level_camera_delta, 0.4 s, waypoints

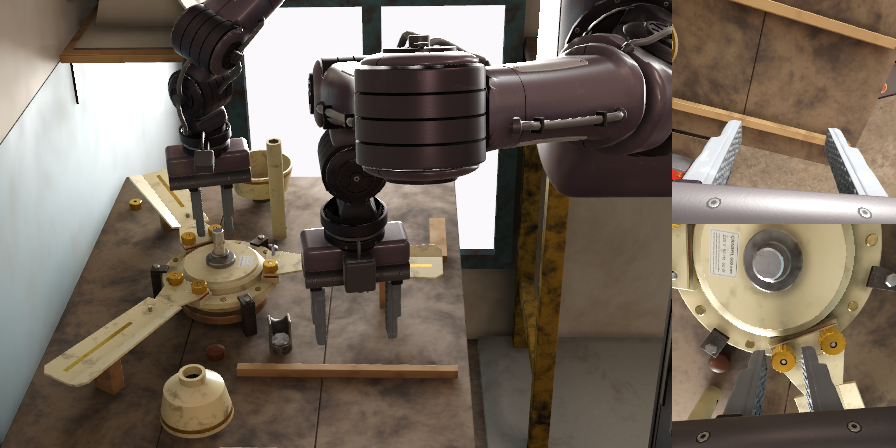R -195 783 1347, 0 100 1, -98 0 -18, 28. L 0 718 1000, 0 100 1, 99 0 12, 67. Base. Camera 861, -2 50 86, 100 3 0

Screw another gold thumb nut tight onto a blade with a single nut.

R500500498500468500482 L500500500500500500500 B500500500
